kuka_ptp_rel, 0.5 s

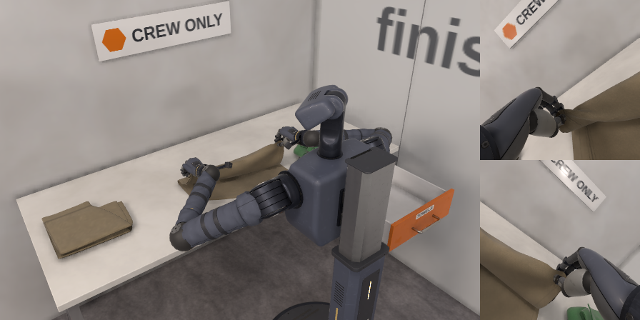R joints 57 58 -65 134 8 -76 74, 547 -197 951, 55 -1 -84, 84 0 55, 0, tips 19 47 121, 21 61 127, 3 52 125, -12 49 122, -27 51 110. L joints 45 44 -53 110 3 -60 63, 651 199 894, 55 0 -84, -84 1 -55, 0, tips 18 -49 120, 23 -62 127, 4 -57 125, -13 -51 122, -28 -53 110. Torso joints 611. Base. Camera -760 855 1877, 72 -46 -51, -56 -83 -4

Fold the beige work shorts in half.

R: PTP_REL {A1 -11.54, A2 2.07, A3 -4.57, A4 4.81, A5 -19.94, A6 0.11, A7 7.75}
L: PTP_REL {A1 -7.38, A2 1.28, A3 0.69, A4 3.20, A5 -11.37, A6 2.68, A7 6.03}
